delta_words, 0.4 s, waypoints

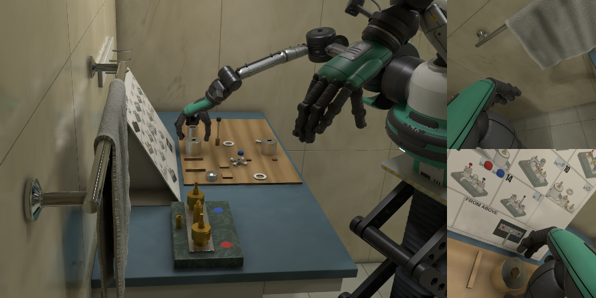R -64 602 1494, 1 100 1, -99 1 15, 64, tips 15 7 124, 24 86 125, 6 86 125, -10 41 66, -22 39 60. L 182 267 734, 0 100 0, 89 0 45, 96, tips 15 12 123, 21 -106 124, 4 -106 125, -13 -107 122, -28 -104 102. Base. Camera 669, 2 39 92, 100 -5 0

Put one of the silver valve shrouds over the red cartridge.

R down 19 near 1 tipaway 0t500500500i500500500m500500500l500500500 L right 0 tipaway 0 B500500500
